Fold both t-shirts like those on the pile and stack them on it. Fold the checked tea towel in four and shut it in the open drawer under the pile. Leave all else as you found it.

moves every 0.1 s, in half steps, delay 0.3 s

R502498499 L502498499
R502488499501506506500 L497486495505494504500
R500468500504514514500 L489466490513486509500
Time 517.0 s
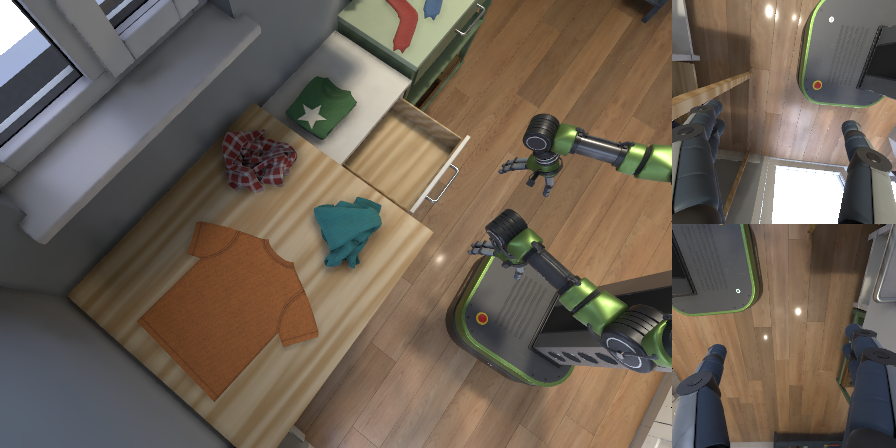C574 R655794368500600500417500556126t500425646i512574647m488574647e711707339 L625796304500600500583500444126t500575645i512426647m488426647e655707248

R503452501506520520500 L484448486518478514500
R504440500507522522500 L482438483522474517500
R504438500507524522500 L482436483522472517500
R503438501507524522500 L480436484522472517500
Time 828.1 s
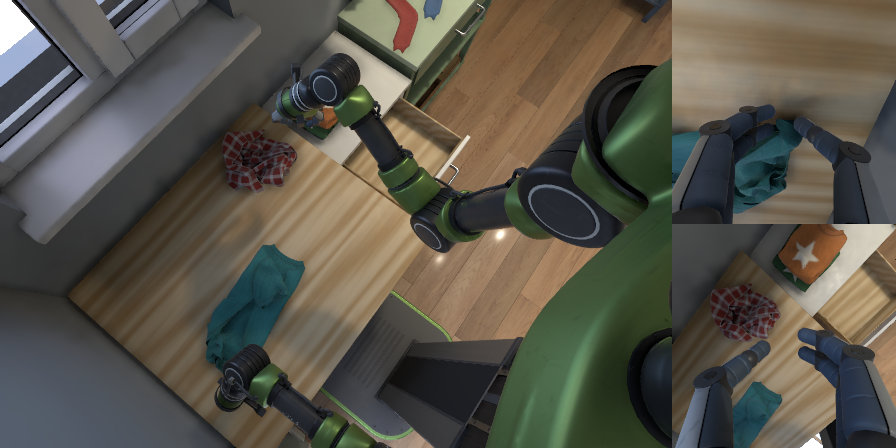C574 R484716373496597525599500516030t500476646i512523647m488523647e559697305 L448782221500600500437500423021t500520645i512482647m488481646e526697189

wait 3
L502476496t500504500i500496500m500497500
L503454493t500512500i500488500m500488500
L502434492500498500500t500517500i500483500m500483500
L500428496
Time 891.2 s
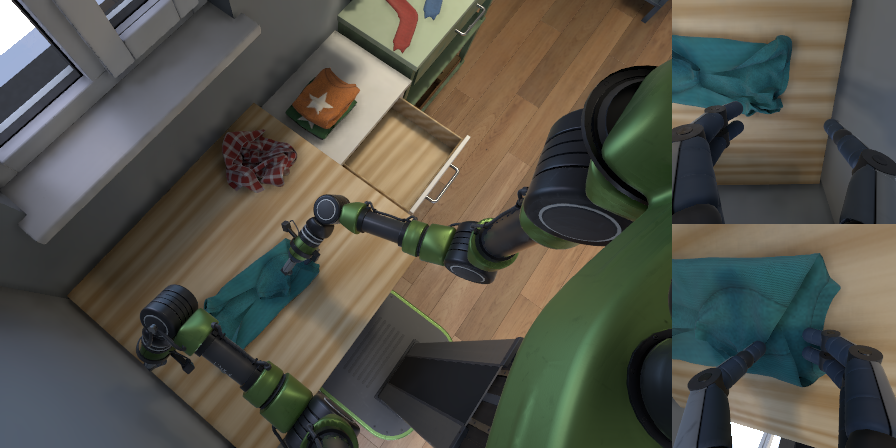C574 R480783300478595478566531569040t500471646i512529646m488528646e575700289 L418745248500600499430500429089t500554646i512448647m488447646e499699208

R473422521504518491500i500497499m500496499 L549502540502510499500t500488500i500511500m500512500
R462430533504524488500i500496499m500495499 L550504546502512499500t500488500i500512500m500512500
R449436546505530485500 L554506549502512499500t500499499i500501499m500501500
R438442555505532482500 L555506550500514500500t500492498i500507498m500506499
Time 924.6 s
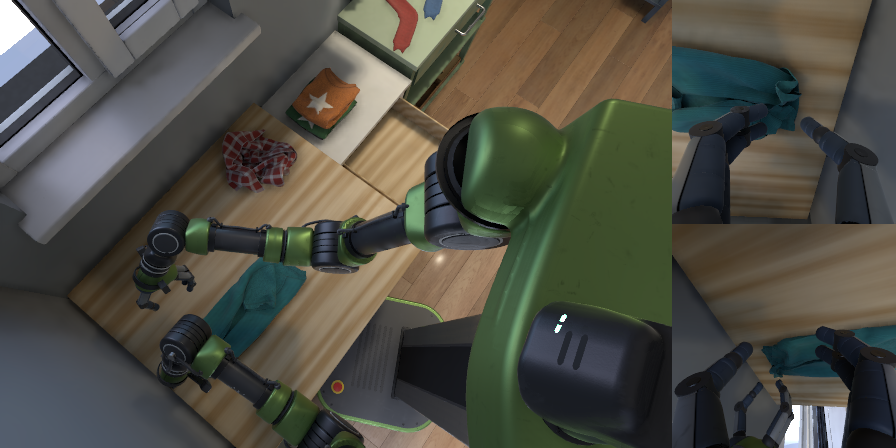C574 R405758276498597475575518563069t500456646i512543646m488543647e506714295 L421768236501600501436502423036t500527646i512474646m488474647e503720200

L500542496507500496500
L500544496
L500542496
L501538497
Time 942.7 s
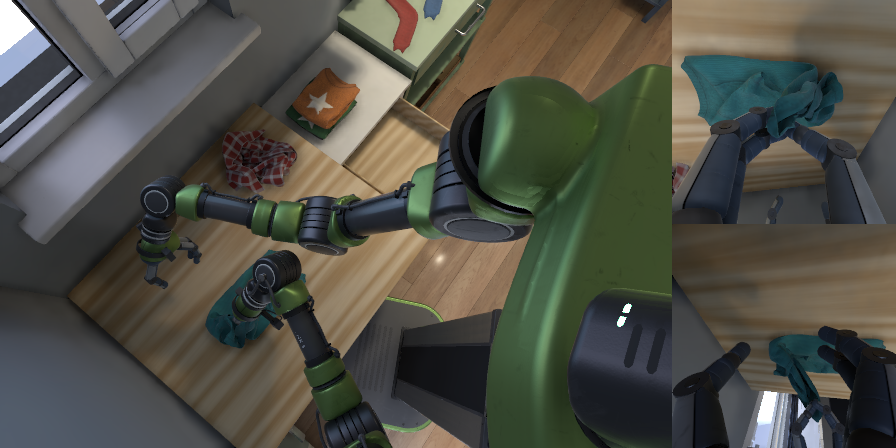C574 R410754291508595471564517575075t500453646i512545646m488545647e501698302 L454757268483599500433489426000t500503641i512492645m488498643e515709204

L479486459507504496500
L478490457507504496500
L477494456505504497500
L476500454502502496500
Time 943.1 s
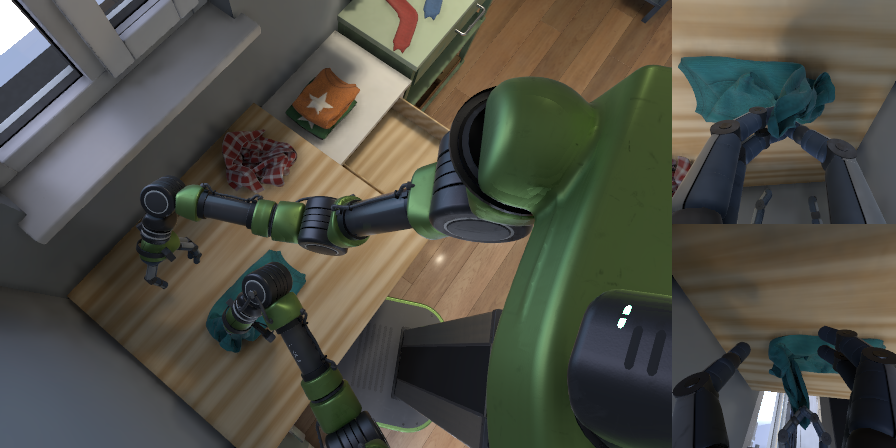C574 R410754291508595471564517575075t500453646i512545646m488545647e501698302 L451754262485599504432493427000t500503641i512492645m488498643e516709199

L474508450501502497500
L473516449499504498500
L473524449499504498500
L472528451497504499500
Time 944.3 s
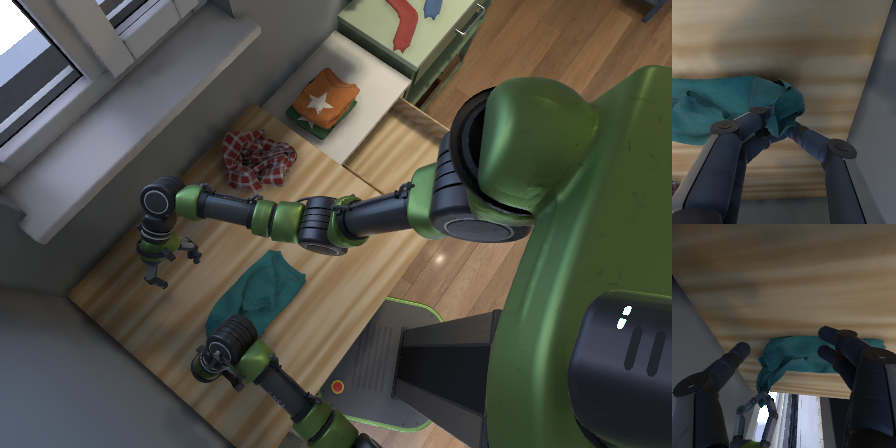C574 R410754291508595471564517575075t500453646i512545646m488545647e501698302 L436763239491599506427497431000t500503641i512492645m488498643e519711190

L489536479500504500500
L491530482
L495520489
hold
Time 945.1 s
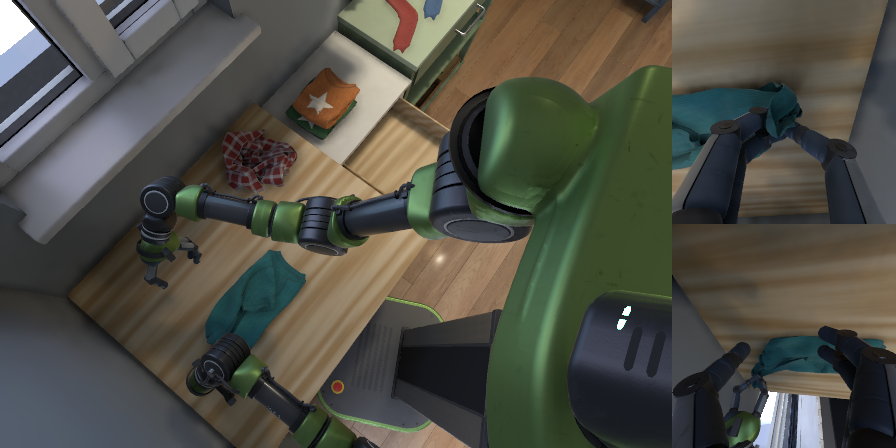C574 R410754291508595471564517575075t500453646i512545646m488545647e501698302 L432774232492599506425498434000t500503641i512492645m488498643e519711188

L507504496498504501500
L515510493498506501500
L520516490498510501500
L524520490498512501500
L526520489498512501500
L526522489498512501500
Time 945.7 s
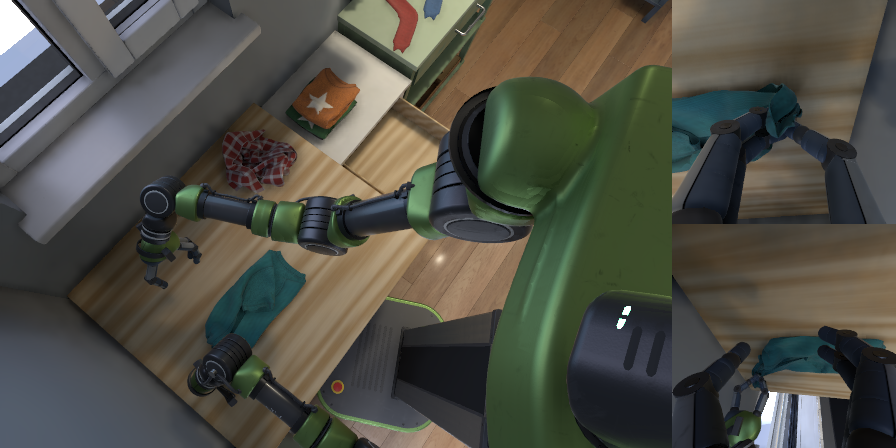C574 R409754291509595471564517575075t500453646i512545646m488545647e501698302 L432775232491599506424497435000t500503641i512492645m488498643e520711188

L525520487498510501500
L521516489500510500500
L515510493t500494496i500509495m500502498
Lt500510502i500494500m500488502
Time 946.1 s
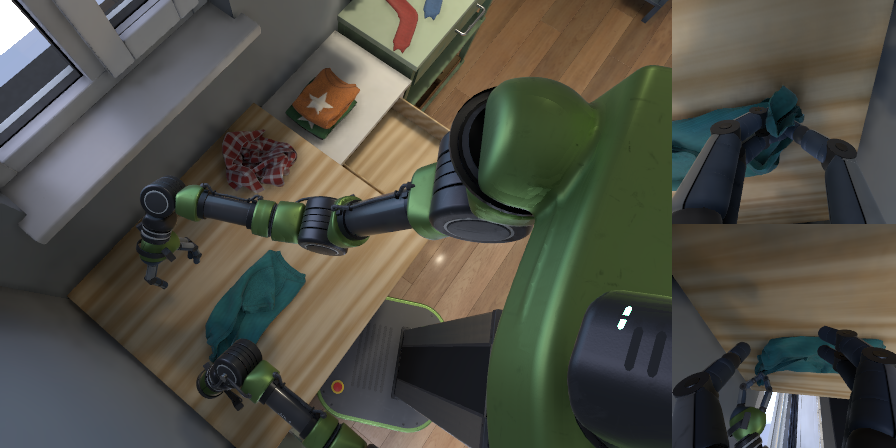C574 R410754291509595471564517575075t500453646i512545646m488545647e501698302 L437779230491599505419496441000t500503641i512492645m488498643e524711185

Lt500522505i500484502m500479504
Lt500524505i500481502
Lt500518504m500485503
Lt500507501i500493501m500493501
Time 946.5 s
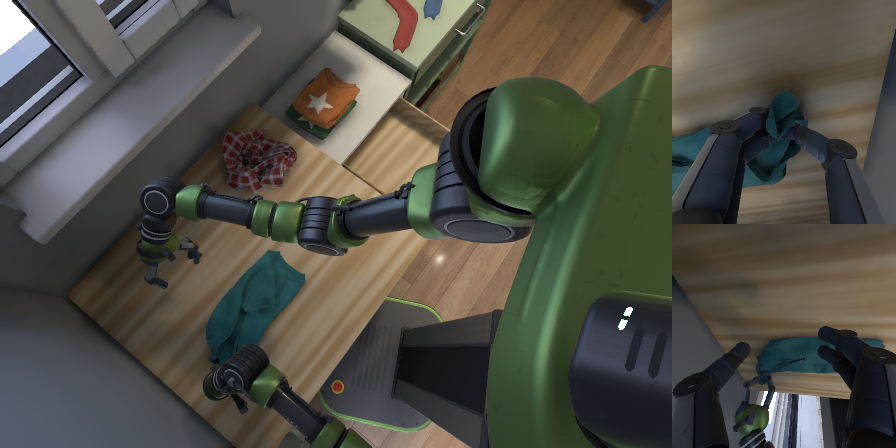C574 R410754291508595471564517575075t500453646i512545646m488545647e501698302 L439781228491599506417496444000t500503641i512492645m488497643e526711183

hold
hold
Li500501500
hold
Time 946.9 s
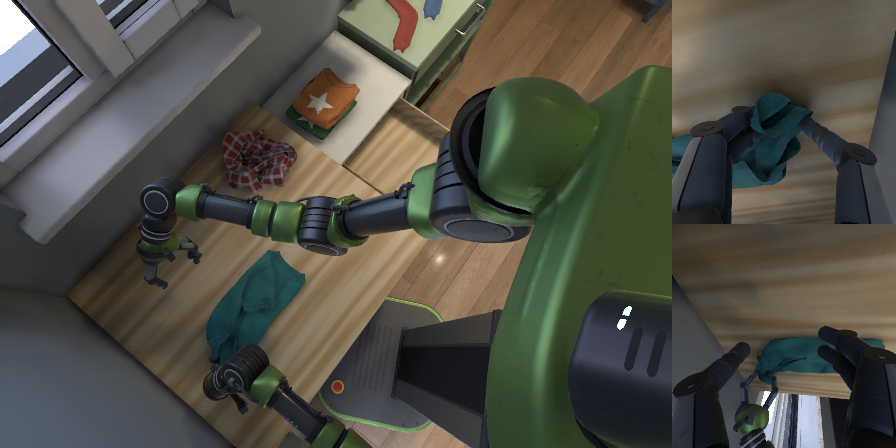C574 R409754291509595471564517575075t500453646i512545646m488545647e501698302 L439781228491599506417496444034t500526646i512475647m488477647e526711183

hold
R508500486502492503500t500508500i500491500m500492500 L503484498499504503500t500505500i500495500m500494500
R514502473505484508500t500511500i500488500m500488500 L503468498499508503500
R518502458509478511500t500511500i500488500m500488500 L506454499499514503500
R521502451512474511500t500501500i500499500m500499500 L508450497498516501500
R522502444513472513500t500508498i500494499m500494499 L510450496499524503500
R525506442514470515500t500504500i500497500m500496500 L510454494499530506500
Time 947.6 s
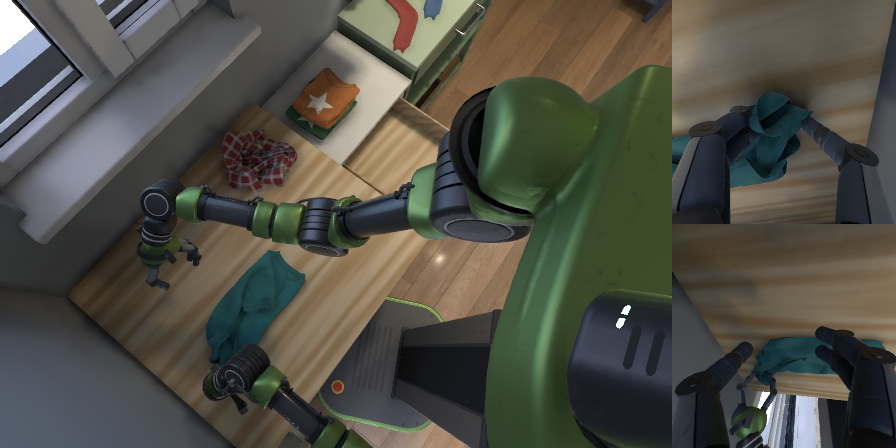C574 R410754289508596472561517577064t500459646i512540647m488540647e502698301 L439779228491599505416495446040t500529646i512472647m488472647e527711182

R526506439512468516500t500508498i500494499m500494499 L513456494498538508500
R527506438514466515500t500516496i500487498m500487498 L513458494499540510500
R526504436514466515500t500503500i500498500m500498500 L516462495499542510500
R526504439514468515500t500497502i500501501m500501501 L517468494499542510500
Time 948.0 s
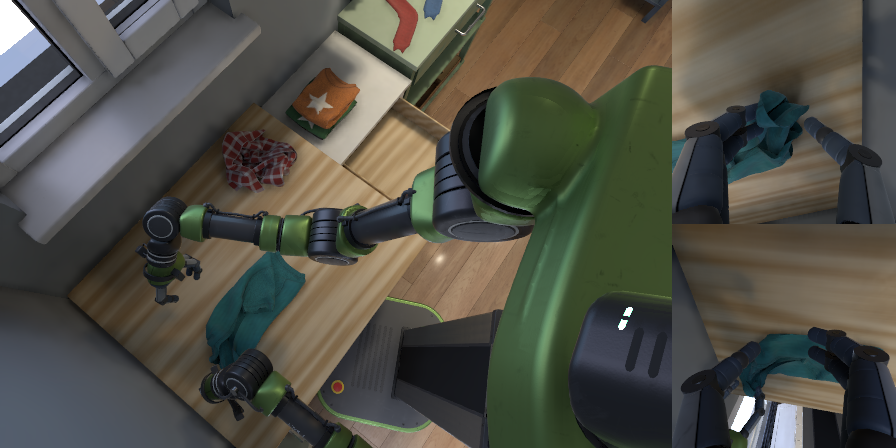C574 R413755280504598481546515587049t500467645i512533646m488533646e505701297 L441770228490599506410493458044t500531646i512470647m488470647e531711179

R525506442512470516500 L517474494499540510500
R523506446511472514500t500495501 L516478495499536510500
R521504451510474512500 L516484495499532510500
R518502458509478511500i500501500m500501500 L516488495500528507500
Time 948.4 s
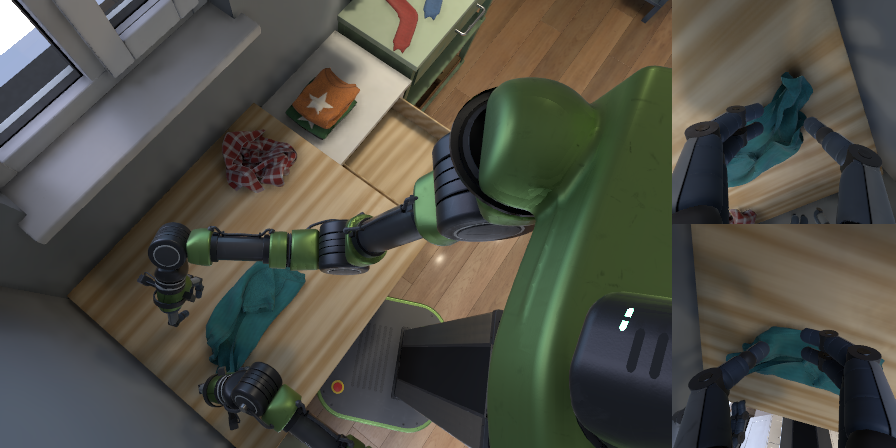C574 R418756269498599490526510596037t500473644i512527646m488527646e510703292 L443764227486599508402488482044t500531646i512470647m488470647e538710175

R514502473507486507500 L510494496500518504500
hold
hold
hold
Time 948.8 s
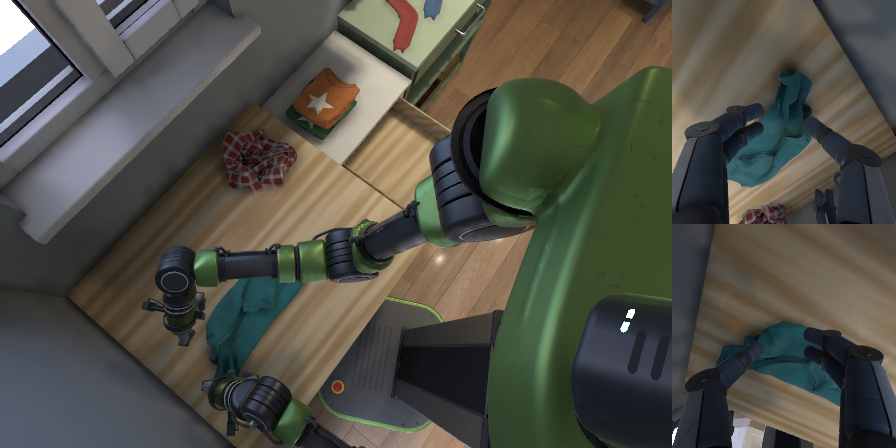C574 R421757261491600496510505599044t500468645i512530647m488530647e514705289 L445761226483598511402482502044t500531646i512470647m488470647e544708171

hold
hold
hold
R502498503 L504500502500502500500
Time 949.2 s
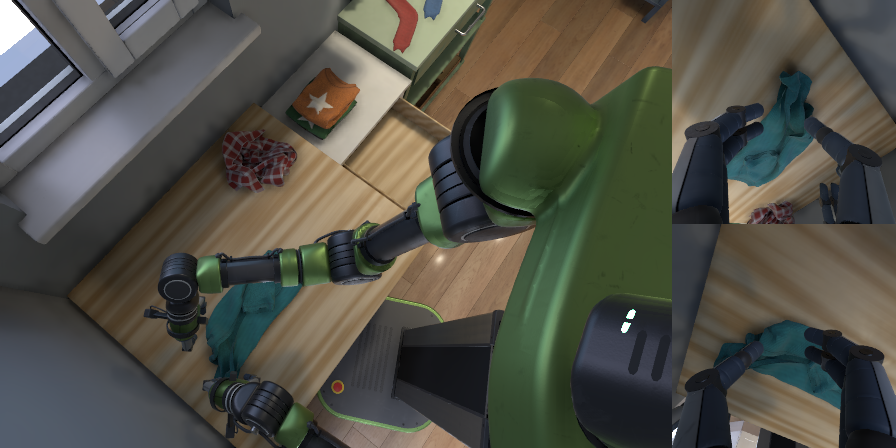C574 R422758259490599497507503600045t500468645i512530647m488530647e514705288 L446760226482598512402482506044t500531646i512470647m488470647e545708171

hold
hold
hold
R501504487501490497500 L500504496498502501500t500499500i500501500m500501500
R503508475501480497500 L499508491496502505500t500495499i500504499m500504499
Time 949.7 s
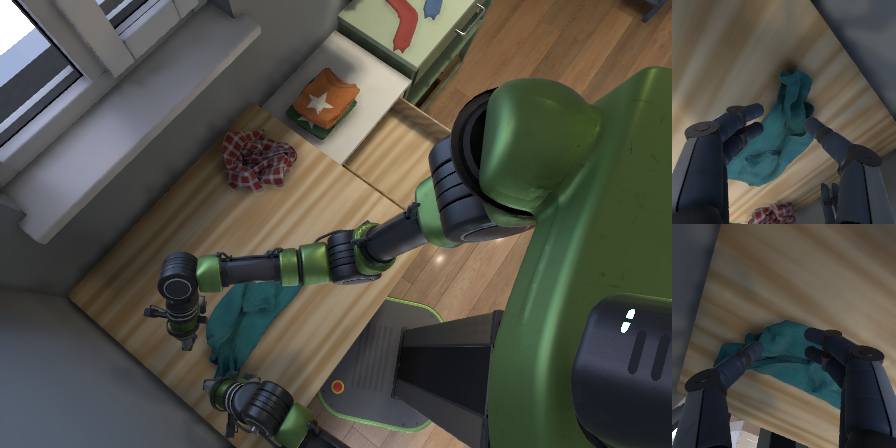C574 R422758259490599497507504600045t500468645i512530647m488530647e514705288 L446761226483598512402482507044t500531646i512470647m488470647e545708171

R504514462502472496500 L496514486494504506500t500499500i500501500m500501500
R506516456504468495500 L495516484493506507500t500495499i500504499m500504499
R504516453504464495500 L494518483492508505500t500501500i500501500m500500501
R504516453504464495500 L494518483493508507500m500501500
R503516456504468495500 L495518484494506506500i500499500m500499500
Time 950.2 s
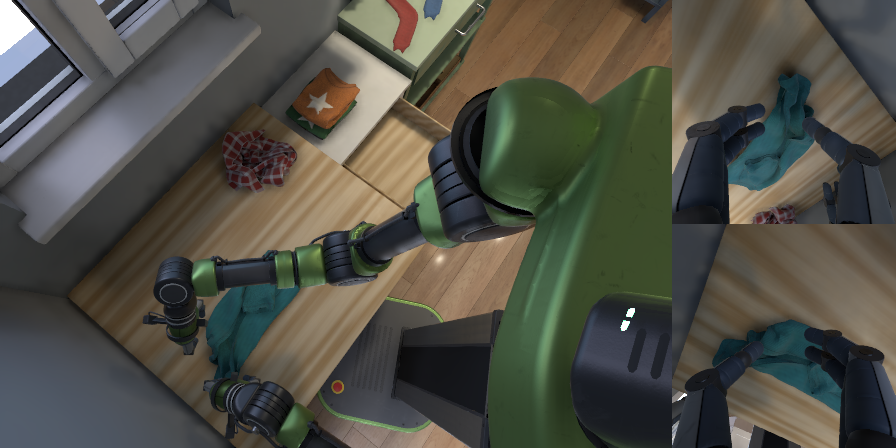C574 R422759256492600497498503600045t500468645i512530647m488530647e512704287 L445762225481598510402480508039t500529645i512472647m488472646e546708170

R504514462504472495500 L496514486494504506500
R504508476502482496500 L497510492
hold
hold
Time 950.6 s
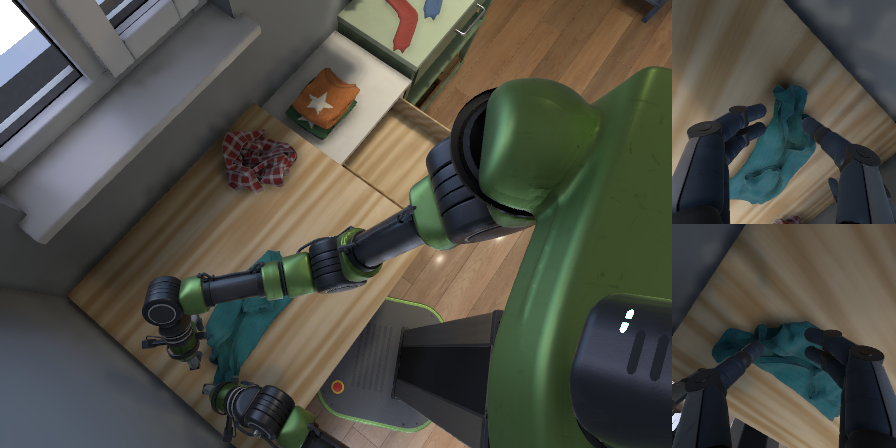C574 R422762248495600498477501597045t500468645i512530647m488530647e505700283 L444765222478597507404477513039t500529645i512473646m488473647e547708171

hold
hold
hold
R501498502501498502500t500505500i500495500m500495500 L502502499498506497500t500496500i500505500m500505500
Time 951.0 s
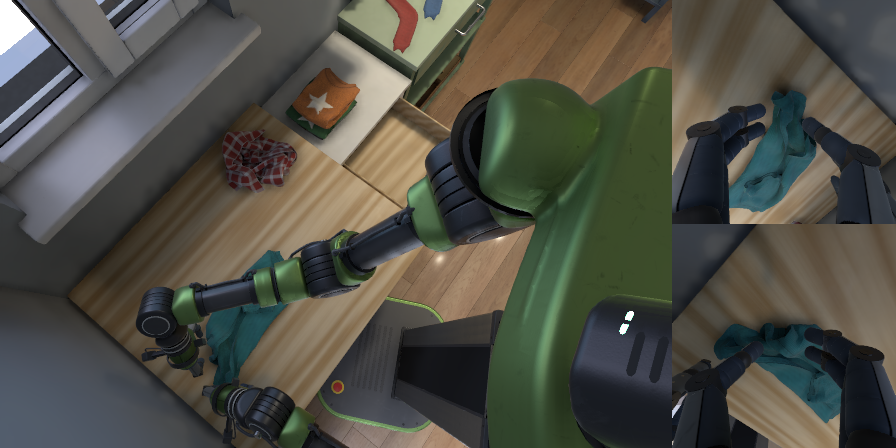C574 R422764245497600499469500595045t500468645i512530647m488530647e502699281 L443767220476597506404476515040t500529645i512472646m488472646e547708171

R503498505501496502500 L502506499496510490500
R503498508500494500500t500505500i500495500m500495500 L499514498494514487500t500495500
R504500510498492501500t500502500i500499500m500499500 L499520498495516484500t500499500i500501500m500501500
R503498512498492501500t500507499i500495499m500495499 L499530498494518483500t500494498i500505499m500505499
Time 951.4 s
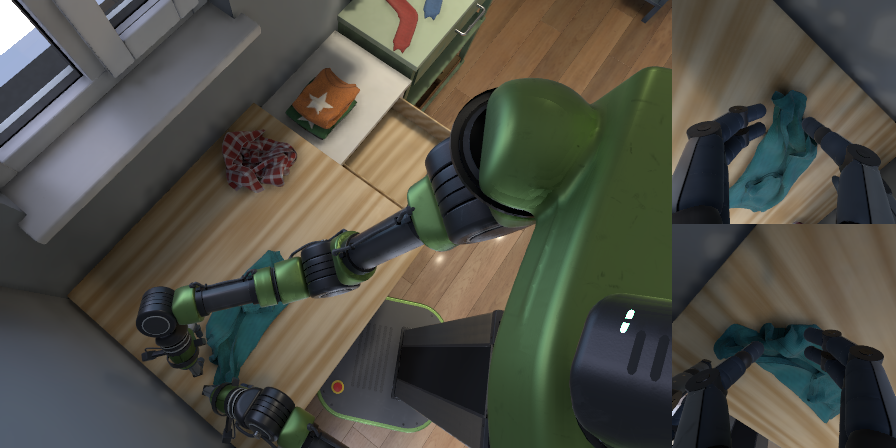C574 R422763245497600499469500595041t500470645i512529647m488529647e502699281 L443767220477597505404477517037t500528645i512474646m488474646e547708171

R503498512500492500500t500503500i500497500m500497500 L499536498494518483500t500498500i500502500m500502500
R503498512501492502500t500506498i500495499m500494499 L499542498494516487500t500494499i500504499m500504499
R504498510t500499500i500499500m500499500 L499544498496512490500t500501501i500500501m500499500
R504500510500494500500 L502548499m500499501
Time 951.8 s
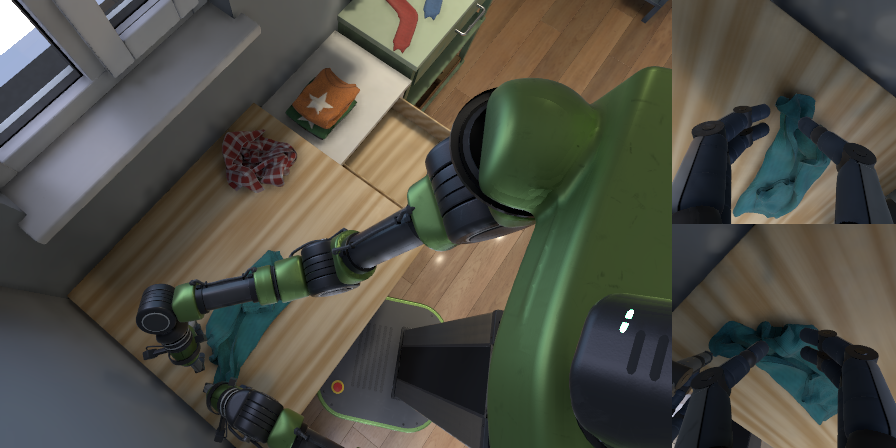C574 R422764246496600499464500593031t500476645i512524646m488524646e502699282 L443771220487599504404487527028t500523644i512478646m488478646e544709174

R504498510500494500500 L502546499
Rt500499501i500501501 L502534499i500499500
hold
hold
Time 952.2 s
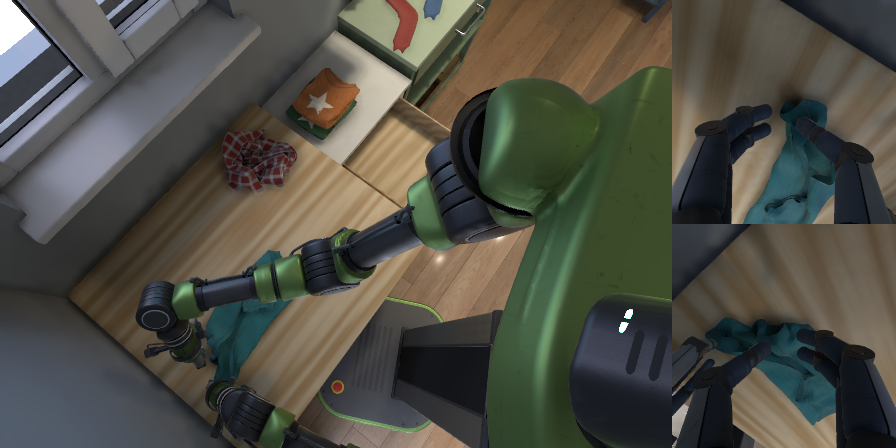C574 R423764248496600499461500592028t500477645i512522646m488522646e502699282 L443779220493600502406493533027t500522645i512479647m488478646e541710177

hold
hold
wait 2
L502502499
L501504497t500498500i500502500m500503500
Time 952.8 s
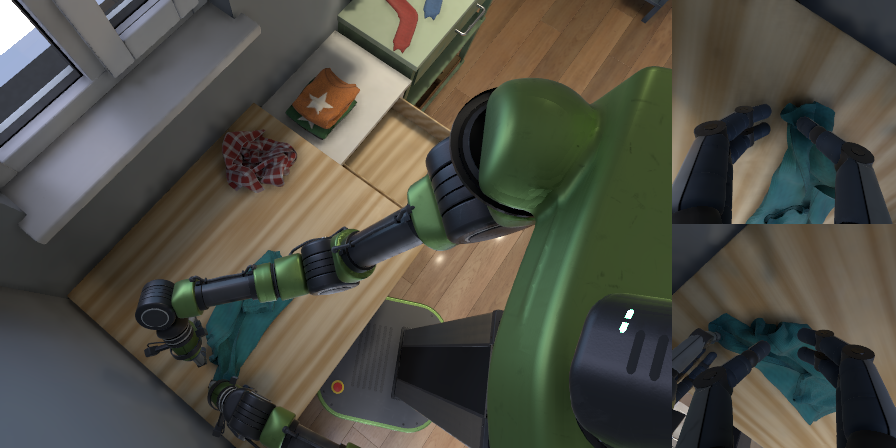C574 R423763249496600499459500591029t500476646i512523647m488522646e502699283 L443783219493600502406493533028t500523645i512478647m488478647e540710177

L499504498t500496499i500503499m500504499
Lt500497500i500503500m500504500
L498498501t500496499i500504499m500504499
L498498501t500490497i500508498m500509497
L497498502t500499500i500501500m500501500
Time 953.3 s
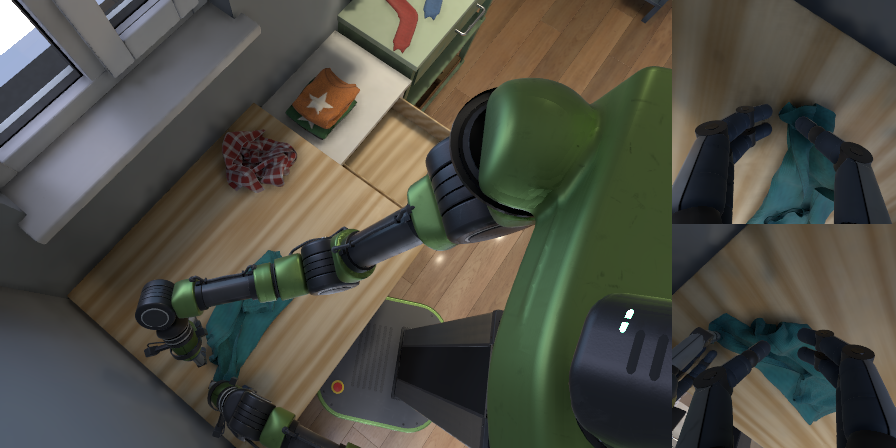C574 R423763249496600499459500591029t500476646i512523647m488522646e502699283 L442783219493600502406493533025t500521645i512479646m488480647e540710177

Lt500495499i500504499m500505499
L498498501t500502502i500500501m500500501
L498498501t500499502i500502501m500503501
L497498502t500499502i500502501m500502501
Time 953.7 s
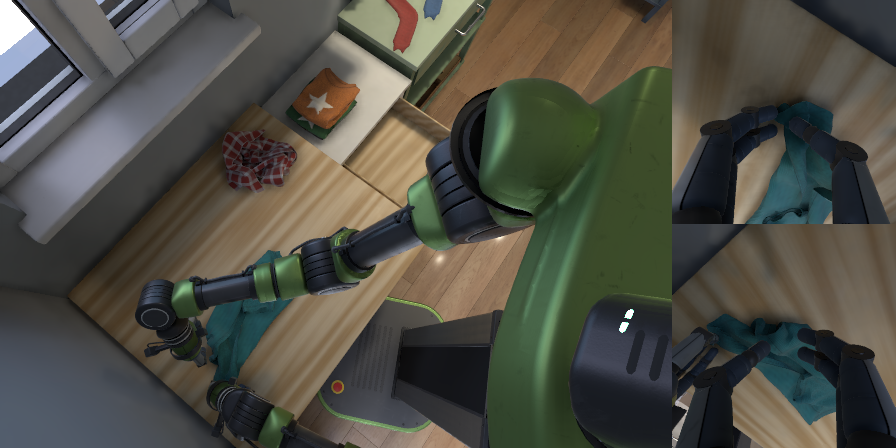C574 R423763249496600499459500591029t500476646i512523647m488522646e502699283 L442783219493600502406493533013t500515644i512484645m488486645e539710177

Lt500497501i500503501m500503501
L498500501t500495500i500504500m500505500
L498500501t500495500i500505500m500505500
Lt500495500i500505500m500505500
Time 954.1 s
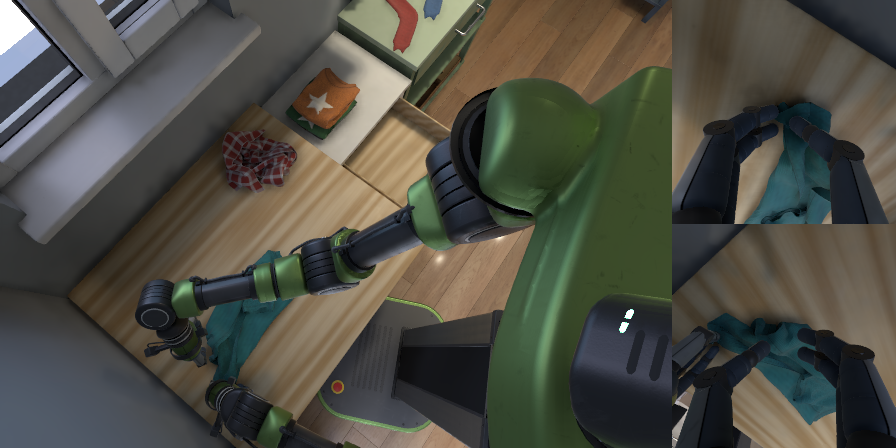C574 R423763249496600499459500591029t500476646i512523647m488522646e502699283 L441783219493600502406493533010t500514646i512486646m488488646e539710178

L501498502t500495500i500505500m500505500
Lt500495500i500505500m500505500
Lt500494500i500505500m500506500
Lt500494500i500505500m500506500
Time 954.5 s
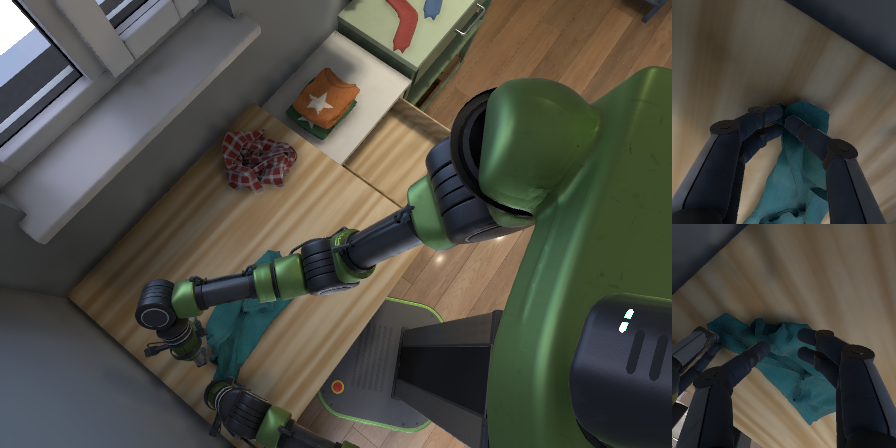C574 R423763249496600499459500591029t500476646i512523647m488522646e502699283 L440783220493600502406493533000t500509646i512491647m488492647e538710178

Li500505499
Lt500493497i500506498m500507497
Lt500482490i500514493m500515492
Lt500474483i500520489m500522487
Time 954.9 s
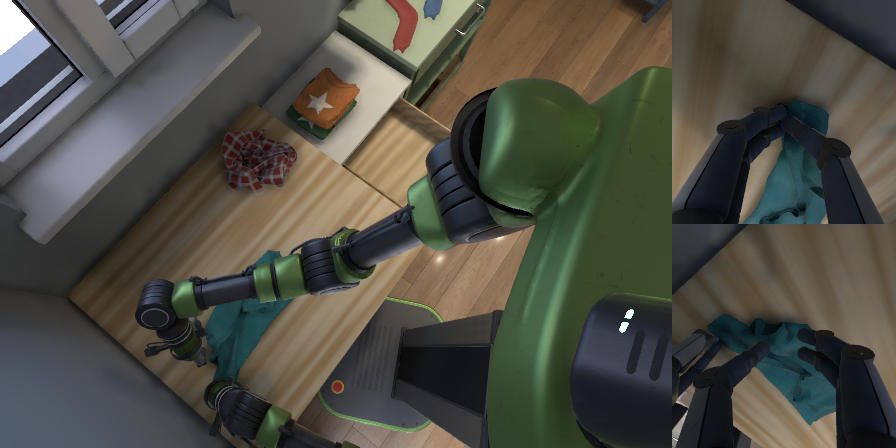C574 R423763249496600499459500591029t500476646i512523647m488522646e502699283 L441783220493600502406493533000t500505647i512494647m488495648e538710178

Lt500473482i500521488m500523487
Lt500475484i500520489
Lt500477485
hold
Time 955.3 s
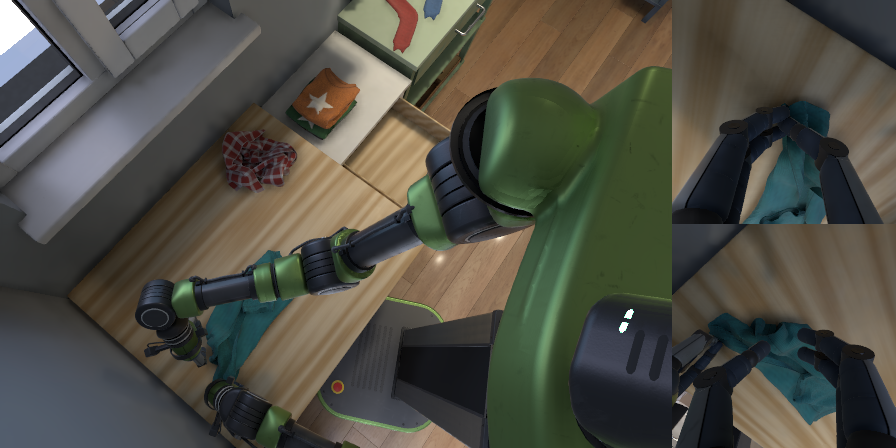C574 R423763249496600499459500591029t500476646i512523647m488522646e502699283 L441783220493600502406493533000t500501645i512498646m488498647e538710178

hold
R509500499501498497500 L503496501502492503500
R518502498502496496500 L504492500504484507500
R524504497501494494500 L507488500509476511500
R526506496503494493500 L509486499510472512500
R525510494502492492500 L512486500513468513500
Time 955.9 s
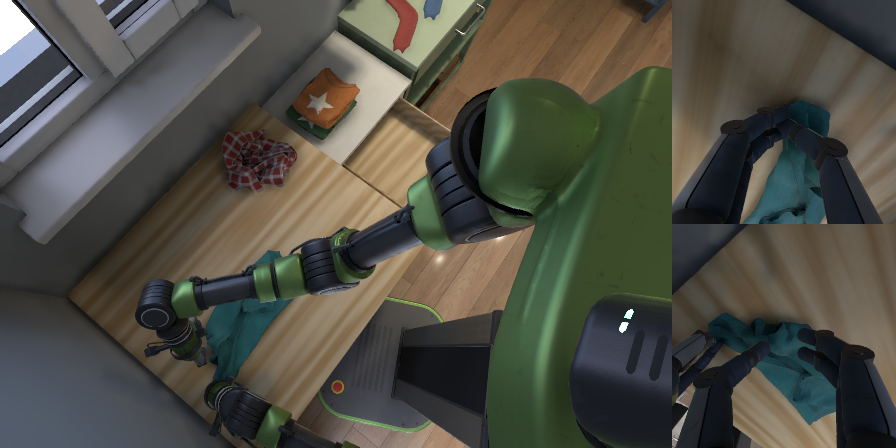C574 R423764249496600499459500591029t500476646i512523647m488522646e502699283 L441783220493600502406493532000t500499644i512499646m488500646e538710178

R524516492502492492500 L513488499514466515500
R521524492501494494500 L513488499518466514500
R520532490 L513490499522468512500
R516540492 L514490500524468511500
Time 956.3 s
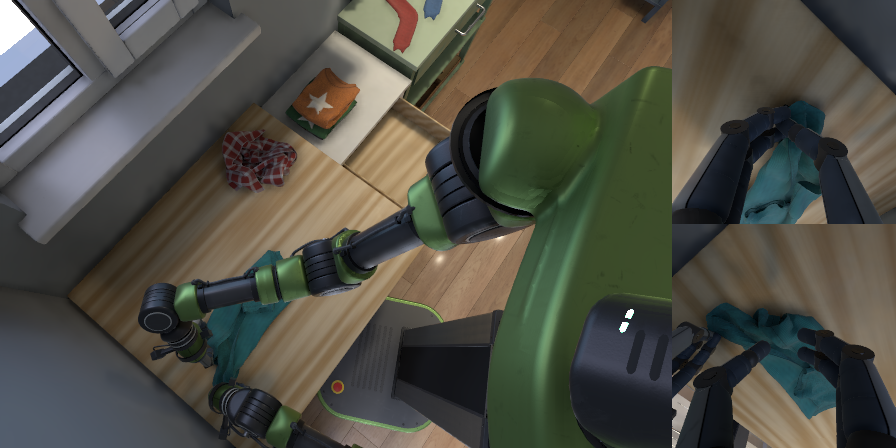C574 R427765248500600500456500590029t500476646i512523647m488522646e503699282 L442781220486599506402485516000t500499644i512499646m488500646e542709175

R513544494 L516490499524468511500
R508544497500500500500 L516492499524468511500
R504542500 L515492498522470510500
R501538502 L513494499520474509500
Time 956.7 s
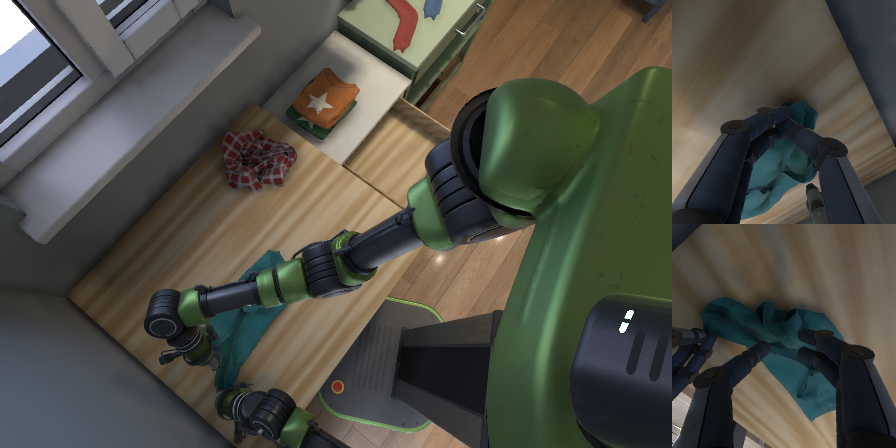C574 R430770246503600501453501589029t500476646i512523647m488522646e503699281 L443779219476596514403477494000t500499644i512499646m488500646e547708172

R501532502 L512496500517478508500
hold
R503508501
L503498501503498501500
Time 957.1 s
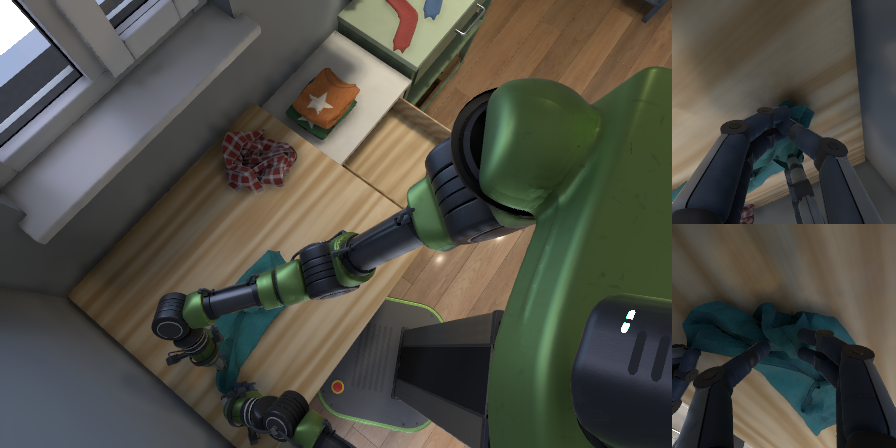C574 R431778246503600501453501589029t500476646i512523647m488522646e502698281 L446778219467592522407473473000t500499644i512499646m488501646e551706168

hold
hold
R503500501
R501502502i500499500
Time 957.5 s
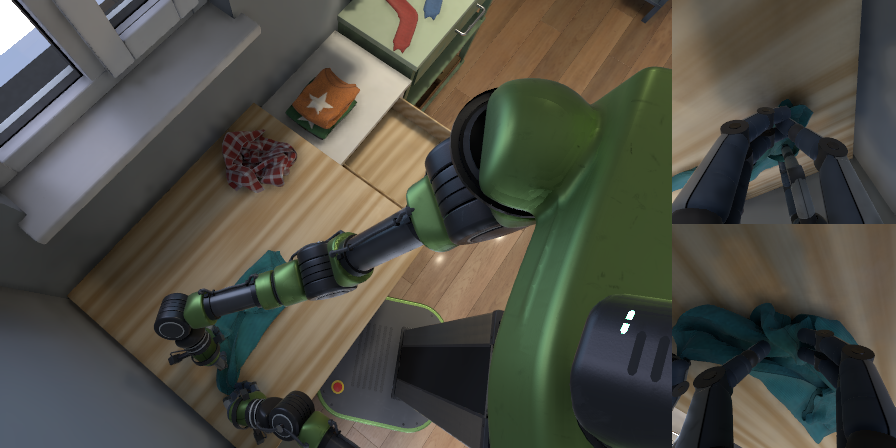C574 R431781246503600501453501589029t500476646i512523647m488522646e501698280 L446778219464590524410473466000t500499644i512499646m488501646e551706167

Rt500506498i500495498m500496499
Rt500512496i500490497m500492498
R501500502t500515494i500488496m500489497
Rt500514495i500488497m500489497
